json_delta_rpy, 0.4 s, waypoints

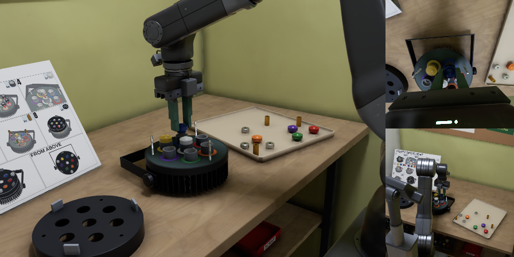R 548 74 119, 0 0 -100, -8 -100 0, 28. Base. Camera -49 677 414, 64 -69 -34, -74 -67 -4

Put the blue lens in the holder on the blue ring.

{"arm": {"position": {"x": 0.8, "y": -1.1, "z": -1.0}, "rotation": {"roll": 0.0, "pitch": -0.1, "yaw": 0.0}, "grip": 0.00}, "base": {"forward": 0.0, "left": 0.2, "turn_left": 0.0}}
